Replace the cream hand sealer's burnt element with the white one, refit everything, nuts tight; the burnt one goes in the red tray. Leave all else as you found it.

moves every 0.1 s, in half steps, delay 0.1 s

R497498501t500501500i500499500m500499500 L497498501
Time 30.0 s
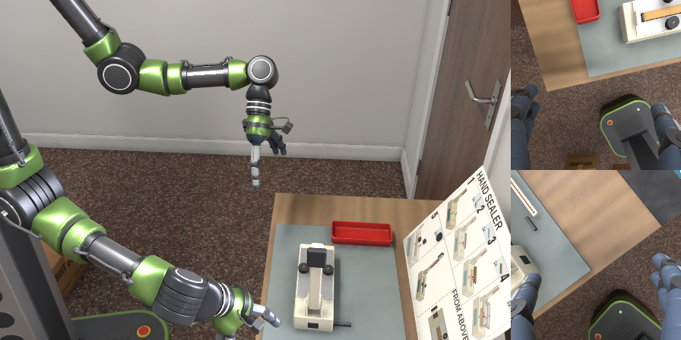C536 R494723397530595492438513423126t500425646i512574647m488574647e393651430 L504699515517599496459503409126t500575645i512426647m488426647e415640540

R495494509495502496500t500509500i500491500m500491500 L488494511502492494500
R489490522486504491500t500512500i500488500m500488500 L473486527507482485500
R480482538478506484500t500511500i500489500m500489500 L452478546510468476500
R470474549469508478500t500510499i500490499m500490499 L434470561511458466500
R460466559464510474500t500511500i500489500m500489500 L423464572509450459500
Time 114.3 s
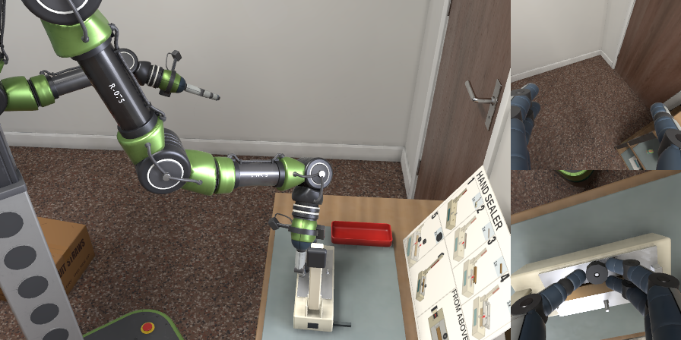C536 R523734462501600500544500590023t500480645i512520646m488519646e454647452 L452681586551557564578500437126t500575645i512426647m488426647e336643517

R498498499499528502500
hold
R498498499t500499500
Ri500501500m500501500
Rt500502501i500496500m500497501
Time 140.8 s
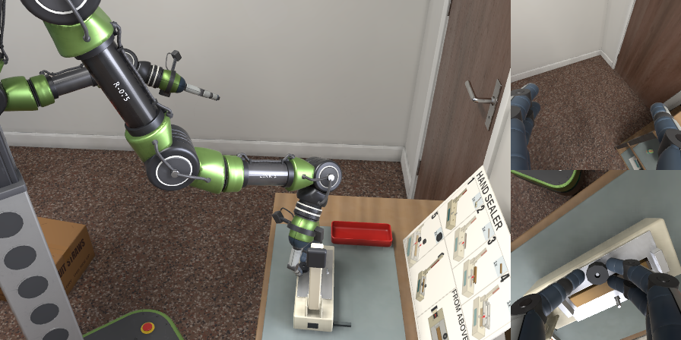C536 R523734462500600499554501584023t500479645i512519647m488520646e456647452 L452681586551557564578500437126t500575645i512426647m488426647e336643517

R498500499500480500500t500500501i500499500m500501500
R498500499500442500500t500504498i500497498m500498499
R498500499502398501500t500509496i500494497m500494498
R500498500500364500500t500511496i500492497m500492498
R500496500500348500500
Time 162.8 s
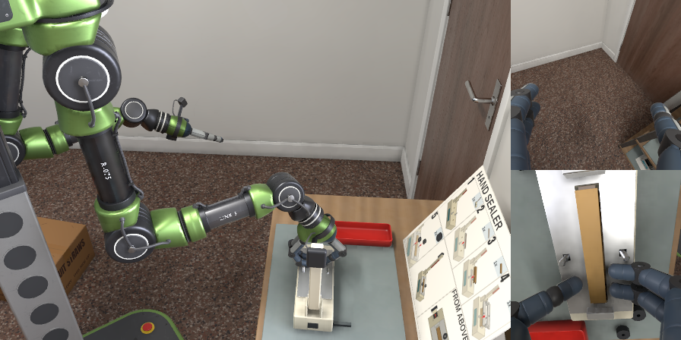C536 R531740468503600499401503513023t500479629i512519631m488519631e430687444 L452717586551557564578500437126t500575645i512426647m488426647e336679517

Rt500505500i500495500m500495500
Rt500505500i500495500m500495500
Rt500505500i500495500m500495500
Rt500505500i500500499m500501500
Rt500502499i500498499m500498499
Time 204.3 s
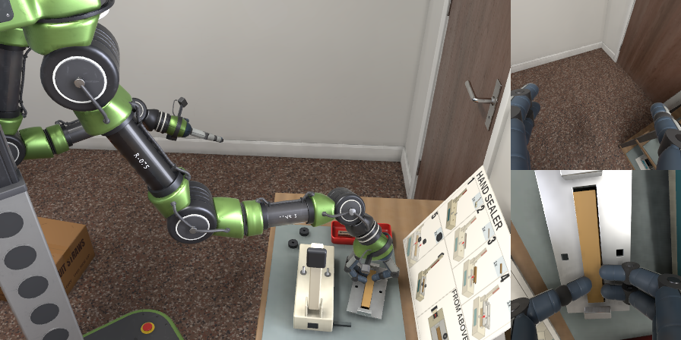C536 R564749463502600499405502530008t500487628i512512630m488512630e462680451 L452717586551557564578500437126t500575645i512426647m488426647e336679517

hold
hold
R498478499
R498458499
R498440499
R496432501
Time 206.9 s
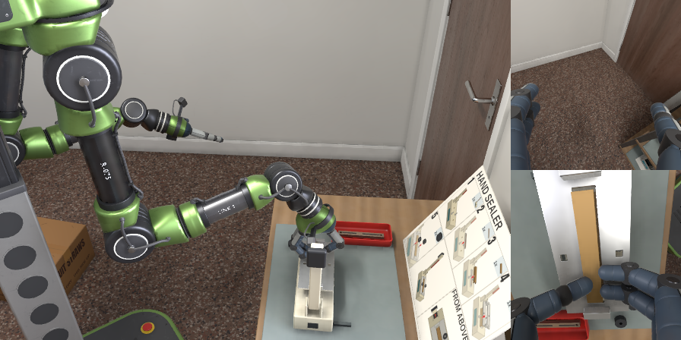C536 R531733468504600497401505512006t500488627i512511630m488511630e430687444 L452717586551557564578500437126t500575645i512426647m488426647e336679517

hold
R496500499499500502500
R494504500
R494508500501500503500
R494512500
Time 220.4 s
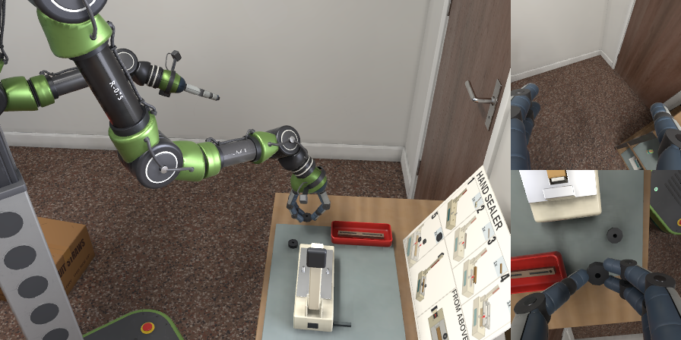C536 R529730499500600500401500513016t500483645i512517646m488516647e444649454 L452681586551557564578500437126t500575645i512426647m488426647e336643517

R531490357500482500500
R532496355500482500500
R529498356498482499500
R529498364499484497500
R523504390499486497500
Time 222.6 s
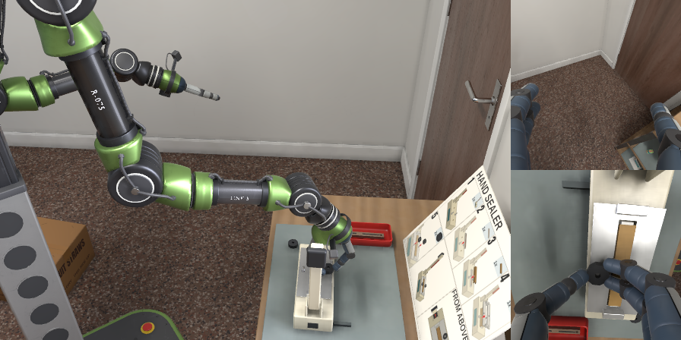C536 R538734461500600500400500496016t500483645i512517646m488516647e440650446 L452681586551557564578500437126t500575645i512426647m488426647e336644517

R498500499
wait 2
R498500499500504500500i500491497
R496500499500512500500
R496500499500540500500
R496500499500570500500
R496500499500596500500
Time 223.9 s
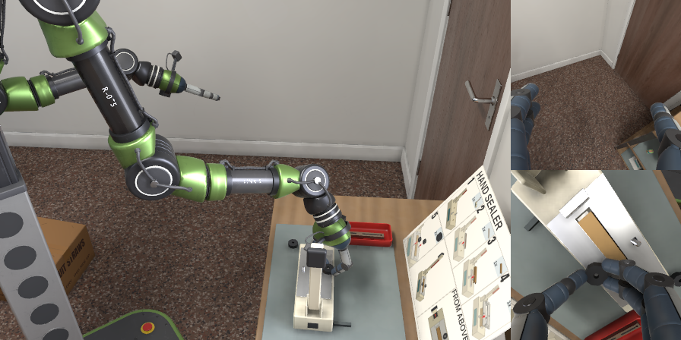C536 R538734460499600501440499580016t500482645i512515646m488515646e451648451 L452681586551557564578500437126t500575645i512426647m488426647e336644517

R496500499497662501500
R496498499497662501500
R496498499499662502500
R496498501499662502500
R496498501499650504500
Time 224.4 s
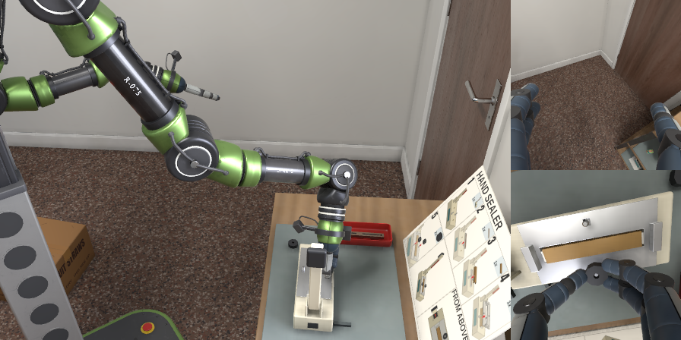C536 R537734460502600500543499590016t500482645i512515646m488515646e471640455 L452681586551557564578500437126t500575645i512426647m488426647e336644517

R496498501501610504500
hold
hold
hold
hold
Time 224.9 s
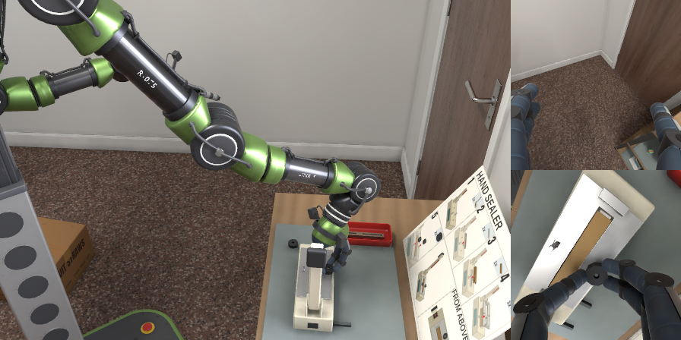C536 R537734460500600500585500552016t500482645i512515646m488515646e479636454 L452681586551557564578500437126t500575645i512426647m488426647e336643517

hold
R498498499500496500500t500508497i500495498m500494498
R498498499500486500500t500502499i500499499m500498499
R498498499500446500500t500499500i500501500m500501500
R498498499500400500500t500498500i500502500m500502500
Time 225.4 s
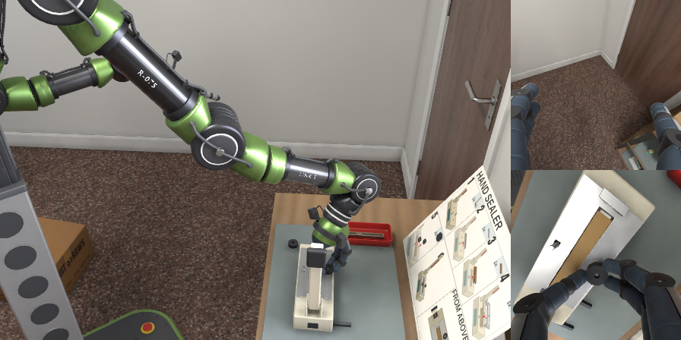C536 R537734460500600500581500558018t500481645i512517646m488516646e478636454 L452681586551557564578500437126t500575645i512426647m488426647e336643517

R498498499500366500500t500497500i500503500m500503500
R497496501498348499500i500502500
R498496499498342499500m500502500
R498494499498340499500
R499496497498338499500m500501500
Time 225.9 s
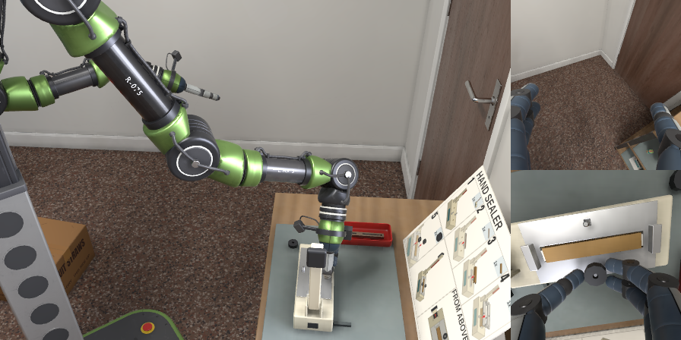C536 R538734461499600501498499600024t500478645i512519646m488519646e462644454 L452681586551557564578500437126t500575645i512426647m488426647e336643517

R499496497499338497500i500501500m500502500
R501496498499340497500
R500496500499344496500
R500496500499358496500
R500496500502372494500
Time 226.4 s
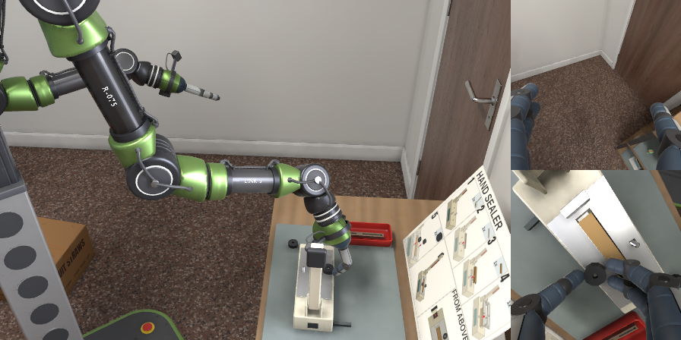C536 R537734461497600500412498547026t500477645i512520646m488521646e444650448 L452681586551557564578500437126t500575645i512426647m488426647e336643517

R503496499502388494500
R503496499502420494500
Rt500501500
R501496498
R499498497501492498500i500501500
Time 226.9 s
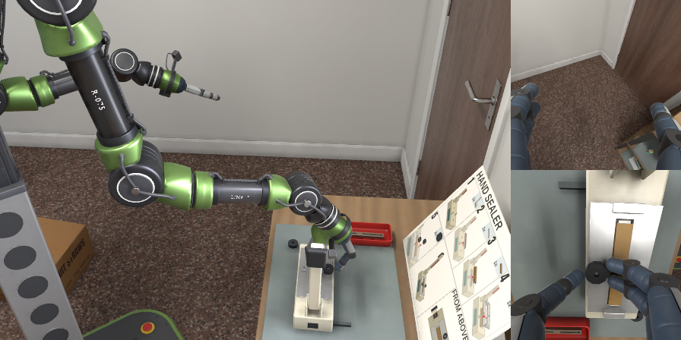C536 R538734461500600500400500498025t500478645i512520646m488521646e440651446 L452681586551557564578500437126t500575645i512426647m488426647e336644517

hold
hold
R498498499500500500500
Rt500503500i500498500m500497500
R498498499500502500500t500505500i500496500m500495500
R498498499500504500500
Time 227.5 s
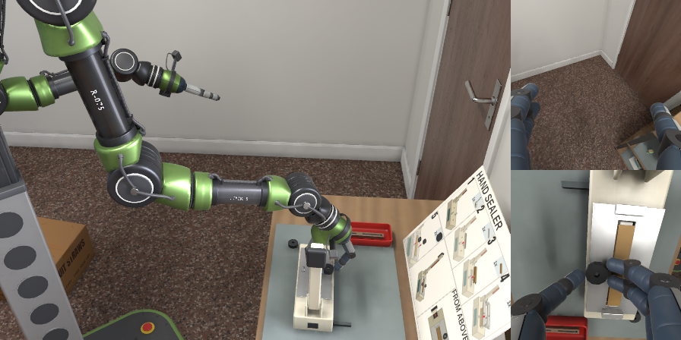C536 R538734460500600500400500496023t500480645i512520646m488520646e440651446 L452681586551557564578500437126t500575645i512426647m488426647e336644517

R498498499500510500500t500499500i500496500
R498498499500516500500t500503499i500499500m500498499
R498500499500542500500t500508497i500496499m500494498
R498500499500572500500t500511496i500495498m500493497
R496500499500598500500t500508497i500497498m500495498
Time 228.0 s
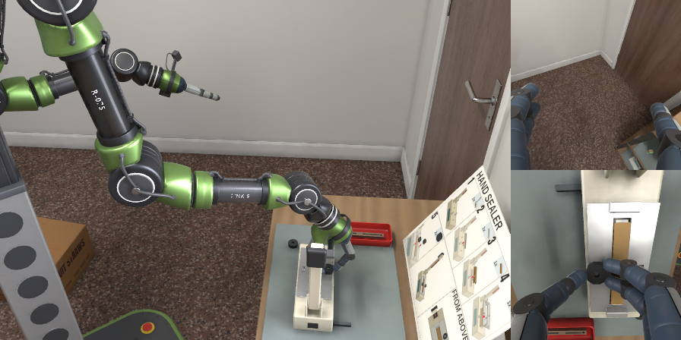C536 R538734460499600500401499515017t500482645i512516646m488516646e441650446 L452681586551557564578500437126t500575645i512426647m488426647e336644517

R496498499500622500500t500509497i500496498m500495498
R496498499498640499500t500510497i500495499m500494499
R496498499498652499500t500511496m500494498
R496498499496658499500t500512496i500494499m500493498
R496498499496660499500i500494498
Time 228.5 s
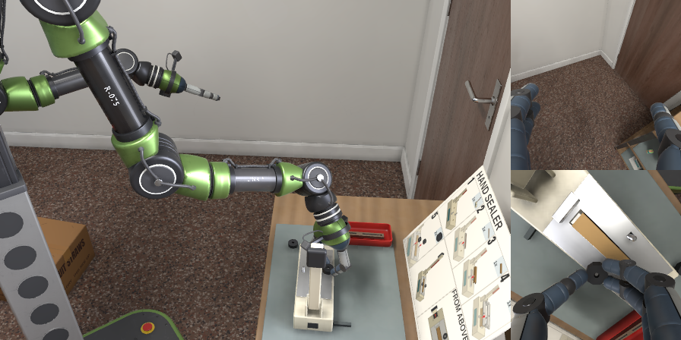C536 R538734460500600502451498587016t500482645i512516646m488516646e452648451 L452681586551557564578500437126t500575645i512426647m488426647e336643517

R496498499496660501500
R496498501497660501500
R496496501499660502500
R496496501499658502500
R496496501501648504500
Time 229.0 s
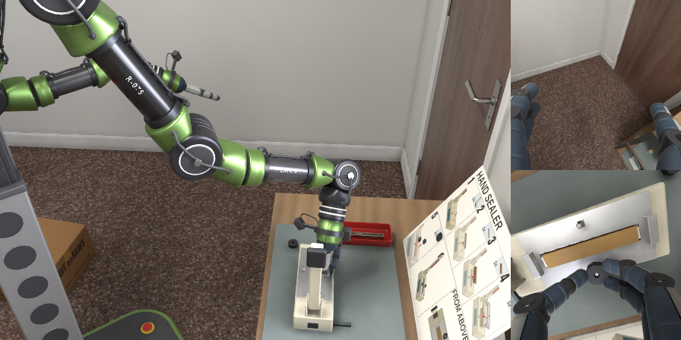C536 R537734460502600500553499585016t500482645i512516646m488516646e471640455 L452681586551557564578500437126t500575645i512426647m488426647e336643517

R497496501501606504500
R497496501501562504500
hold
Rt500509497i500495498m500494498
Rt500511496i500494498m500493498
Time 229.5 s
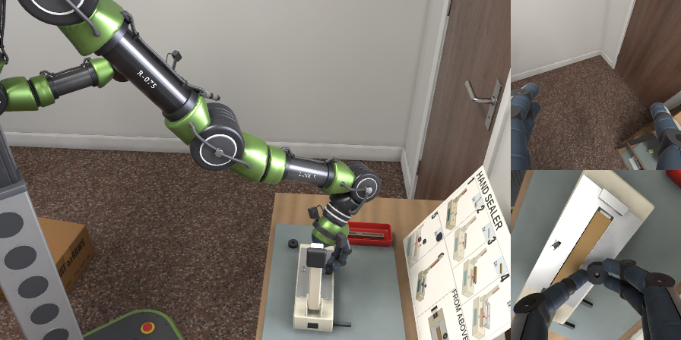C536 R537734460500600499585500552016t500483645i512516646m488516646e478636454 L452681586551557564578500437126t500575645i512426647m488426647e336643517

Rt500509497i500495498m500494498
Rt500505498i500497499m500497499
R498498499500496500500t500501500i500499500m500499500
R498498499500482500500t500499500i500501500m500501500
R498498499501440498500t500498500i500502500m500502500
R498498499501396498500t500498500i500503500m500503500
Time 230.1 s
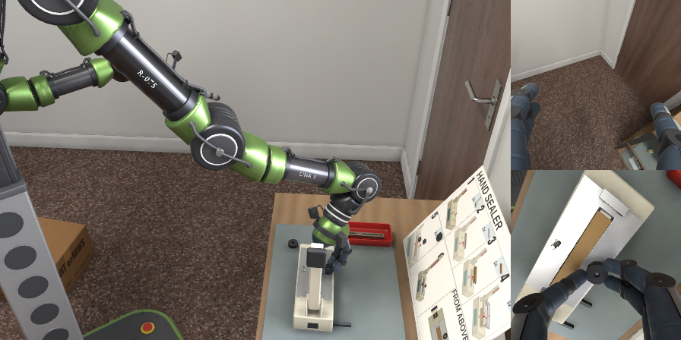C536 R537734460500600500583500556019t500481645i512517646m488517646e478636454 L452681586551557564578500437126t500575645i512426647m488426647e336643517

R498498499500364500500
R498498499498348499500i500501500
R498498499498342499500
R498498499498340499500
R498498499498338499500
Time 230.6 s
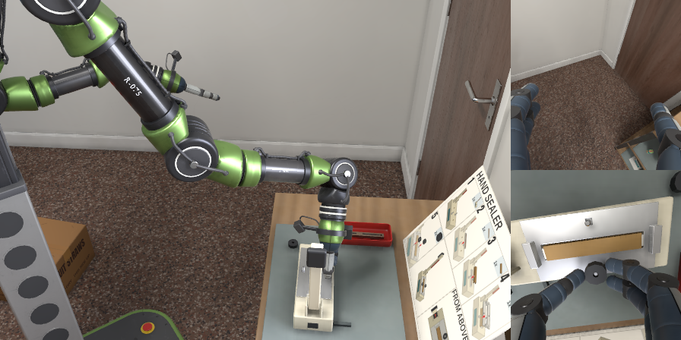C536 R538734460499600501496499600024t500479645i512520646m488520646e461645454 L452681586551557564578500437126t500575645i512426647m488426647e336643517

R498496499499340497500t500501499
R498498499499342497500t500501499
R499498497499346496500
R500498500499360496500
R500496500499374496500
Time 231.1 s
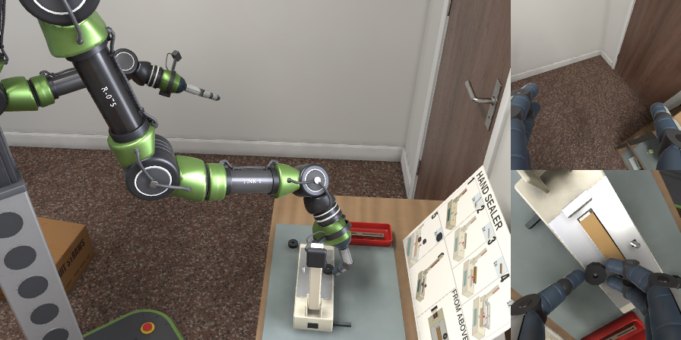C536 R537734460498600500411498546024t500478645i512520646m488520646e444650448 L452681586551557564578500437126t500575645i512426647m488426647e336643517

R500496500501390496500
R501496498501422496500
hold
R501498498501482496500t500502500
Rt500501500
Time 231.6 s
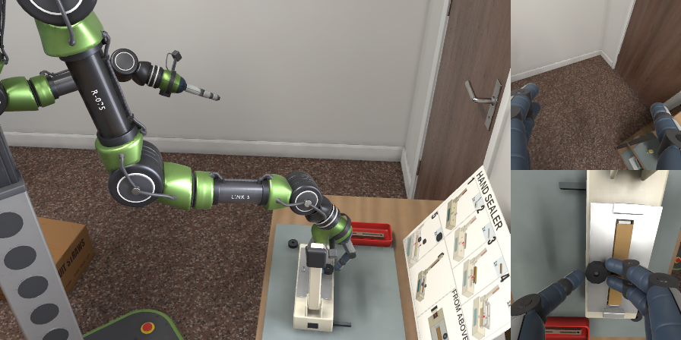C536 R538734461499600500400499498024t500479645i512520646m488520646e440650446 L452681586551557564578500437126t500575645i512426647m488426647e336644517

Rt500500501m500501500
hold
Rt500502500i500497500m500496500
R498498499500502500500t500501500i500499500m500498500
R498498499500504500500t500505498i500496499m500495499
R498498499500510500500t500509497i500494498m500493498
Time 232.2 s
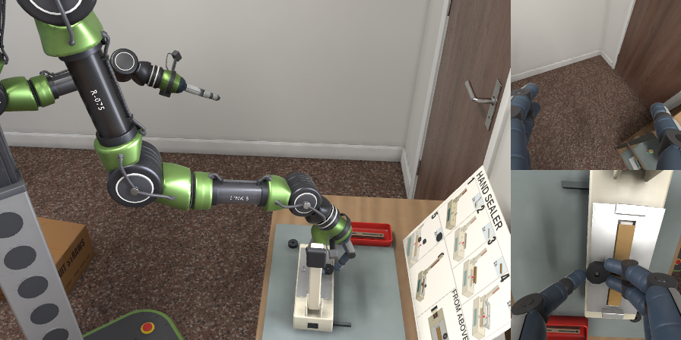C536 R538734461500600500400500497021t500480645i512518646m488518647e440651446 L452681586551557564578500437126t500575645i512426647m488426647e336644517

R498498499500518500500t500511496i500492498m500492497
R496498499500544500500i500493498m500492497
R496498499500574500500t500510497i500493498m500491497
R496498499500600500500
R496498499500624500500
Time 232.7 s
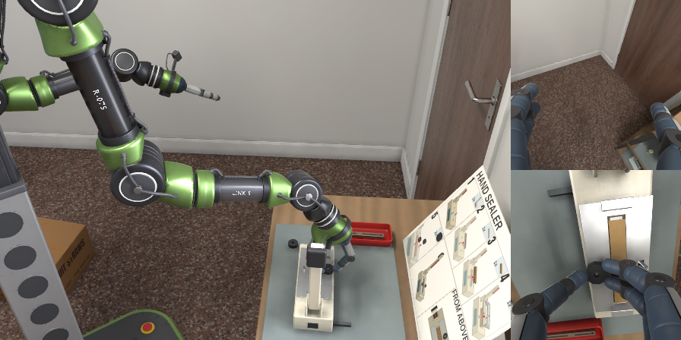C536 R538734460499600500404499529017t500481645i512515646m488516646e442650447 L452681586551557564578500437126t500575645i512426647m488426647e336644517

R498498499498642499500t500511496
R498498499498654499500
R498498499496658499500
R496498499496660499500
R496498499497660501500
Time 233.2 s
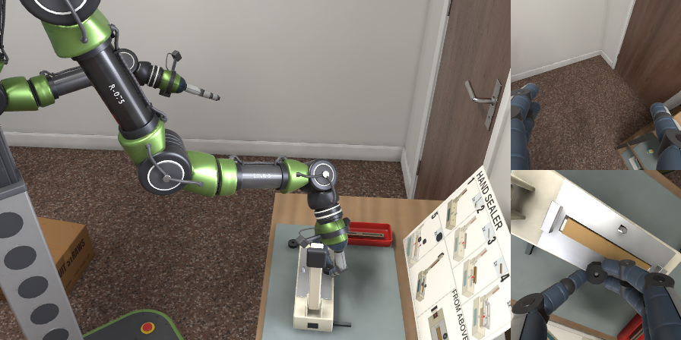C536 R538734460500600501472499596017t500482645i512515646m488516646e456647452 L452681586551557564578500437126t500575645i512426647m488426647e336643517

R496498499497660501500
R496498499499660502500
R496498501499660504500
R496496501499644504500
R496496501499602504500
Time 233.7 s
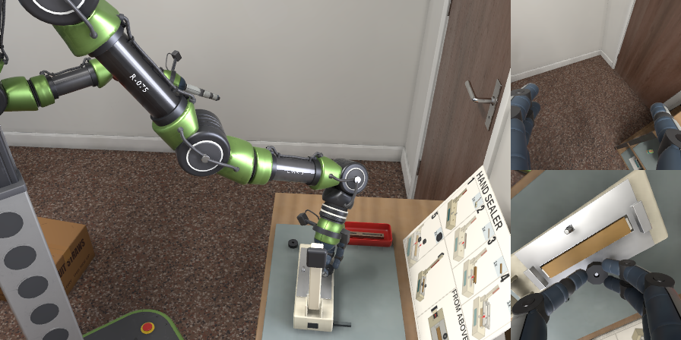C536 R537734460501600500570499571017t500482645i512515646m488516646e474638455 L452681586551557564578500437126t500575645i512426647m488426647e336643517

hold
R498498499501524503500
hold
hold
hold
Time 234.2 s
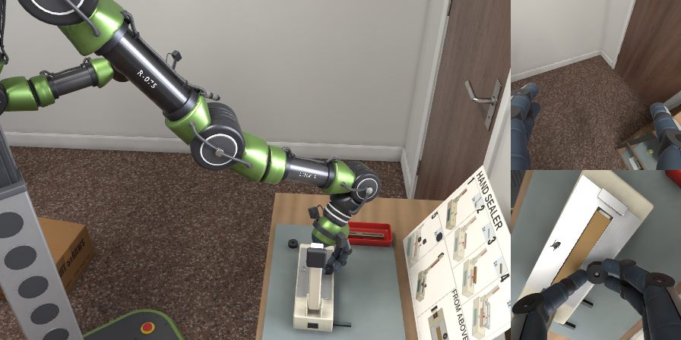C536 R537734460500600500586500552017t500482644i512516646m488516646e479636454 L452681586551557564578500437126t500575645i512426647m488426647e336643517

R497498501500496500500t500507498i500496499m500495499
R497498501500486500500t500501500i500499500m500499500
R498498499500444500500t500499500i500501500m500501500
R498498499500400500500t500498500i500502500m500502500
R498500499500366500500
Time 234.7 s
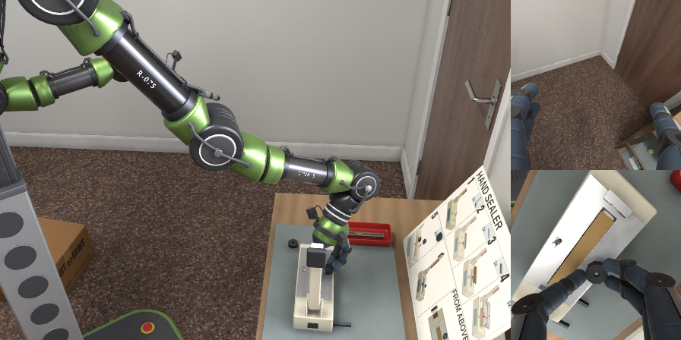C536 R537734460500600500572500570021t500480645i512517646m488518646e476638455 L452681586551557564578500437126t500575645i512426647m488426647e336643517

R498498499500348500500
R498498499498342499500
R498496499498340499500
R498496499499340497500
R499496497499340497500t500501499
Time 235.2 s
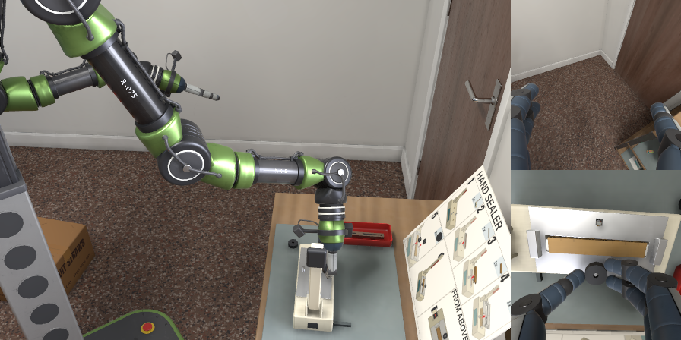C536 R538734460499600501476499597023t500479645i512518646m488519647e457646453 L452681586551557564578500437126t500575645i512426647m488426647e336643517

R498498499499342497500
R498498499499344497500
R500498500499358496500
R500498500501374496500
R501498498502390494500
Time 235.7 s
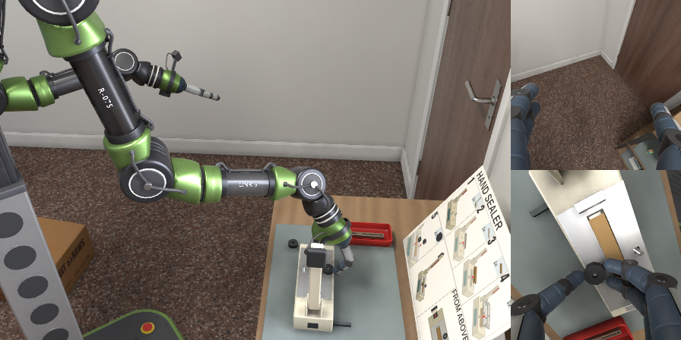C536 R537734461498600500405498532023t500478644i512518646m488519647e442650447 L452681586551557564578500437126t500575645i512426647m488426647e336644517

R503496499501420496500t500502500
R503496499501452496500
hold
hold
hold
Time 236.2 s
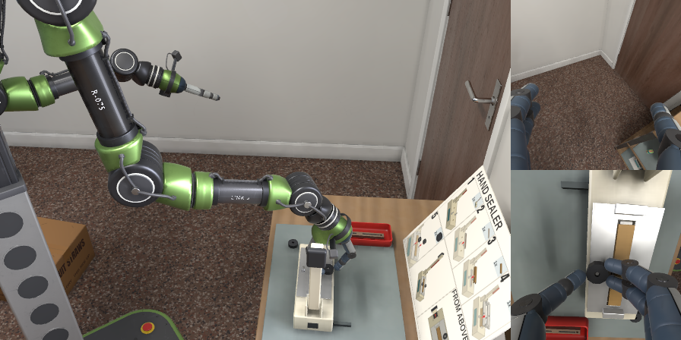C536 R538734461499600500400499497022t500480644i512519646m488519647e440651446 L452681586551557564578500437126t500575645i512426647m488426647e336644517

hold
R498500499500502500500t500500501i500501500m500498500
R498500499500504500500t500503501m500497500
R498498499501510498500
R496498499500518500500t500501499i500499500
R496500499500546500500t500504498i500496499m500495498
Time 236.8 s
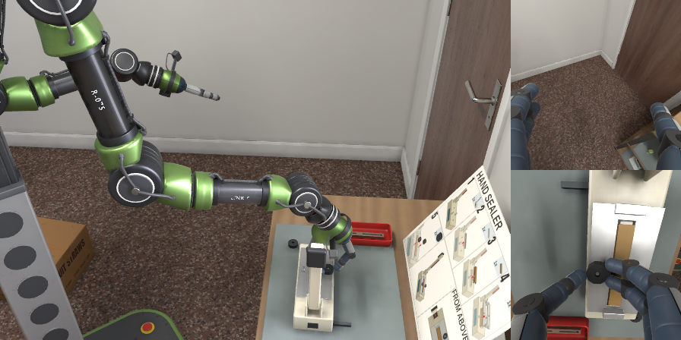C536 R538734461500600500400500499021t500481646i512519646m488518647e440651446 L452681586551557564578500437126t500575645i512426647m488426647e336644517

R496500499500574500500t500508496i500493498m500492497
R498500499500600500500
R499498497498624499500i500496499m500495498
R499498497498642499500t500509497i500496499m500495498
R497498497496654499500t500510497i500495499m500494498
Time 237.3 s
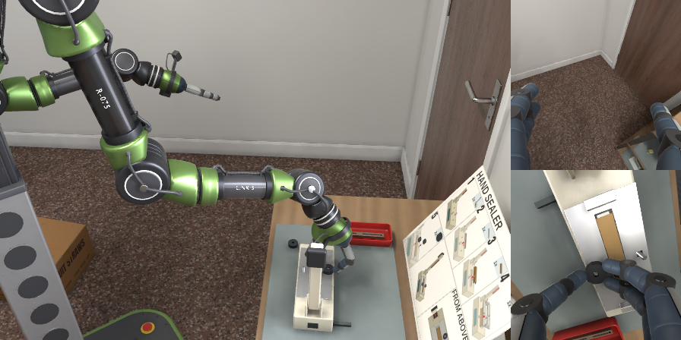C536 R538734461499600501415498553018t500481644i512516645m488516646e446649449 L452681586551557564578500437126t500575645i512426647m488426647e336643517

R497496497496658499500t500511497m500493498
R496496499496658499500
R496496499498658499500
R496498499497658501500i500494498
R496498499499660502500
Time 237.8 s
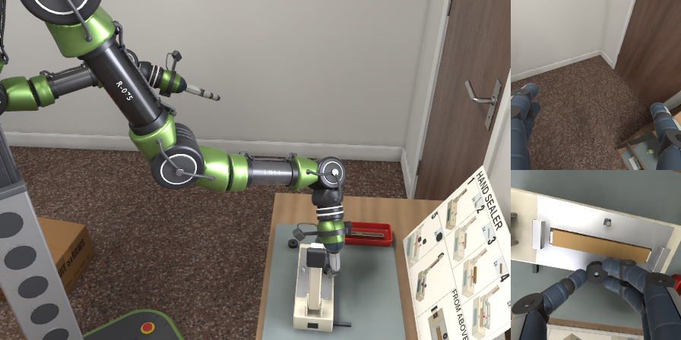C536 R538734460501600501504499600017t500482645i512516646m488516646e464644454 L452681586551557564578500437126t500575645i512426647m488426647e336643517

R496496501499660502500
R496496501499646504500
R496496501501602504500
Rt500509497i500495498m500494498
Rt500508497
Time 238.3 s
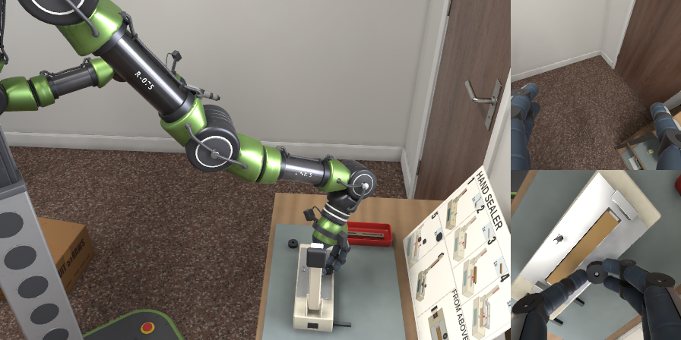C536 R537734460501600499580500560017t500482645i512516646m488516646e477637454 L452681586551557564578500437126t500575645i512426647m488426647e336643517

Rt500506498i500496499m500496499
hold
R497498501500502500500m500495498
Rt500507498i500494498m500493498
Rt500509497i500493498m500492497
